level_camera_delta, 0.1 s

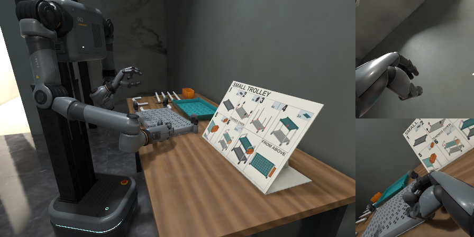R -79 342 822, -6 20 98, 100 1 6, 42, tips 17 17 124, 26 76 125, 6 76 125, -13 40 67. L -200 152 1005, 96 11 27, -11 99 -2, 29, tips 17 -24 123, 26 -70 125, 6 -70 125, -13 -40 67. Base. Camera 413, 0 35 94, 100 0 0

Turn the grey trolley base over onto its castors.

R500500500500500500492t500504500i500495500m500495500r500500500 L500500500500500500501t500500500i500500500m500500500r500500499 B500500500
